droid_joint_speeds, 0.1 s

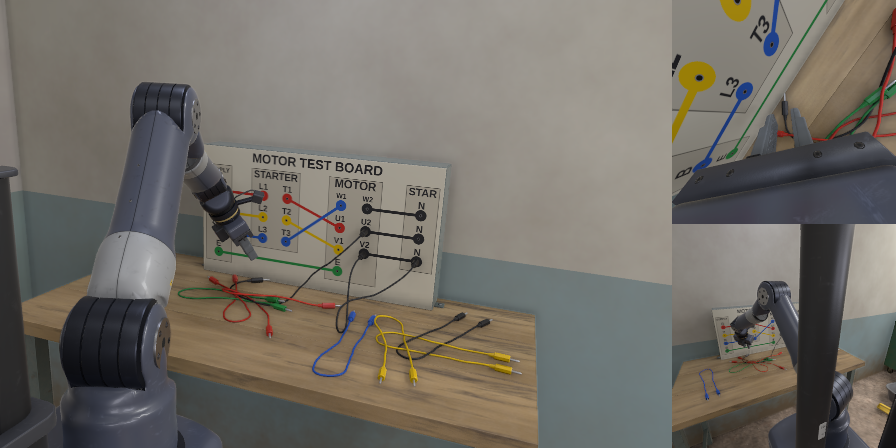R joints -20 46 68 -32 44 82, 682 135 94, 52 -20 -83, -62 -76 -21, 22. Torso joints 392. Base. Camera -459 -458 503, 92 30 -25, 32 -94 5

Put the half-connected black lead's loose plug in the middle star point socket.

[-0.08, 0.09, 0.00, -0.40, 0.02, 0.55, 0.80, 0.000, 0.000, 0.000, 0.00]
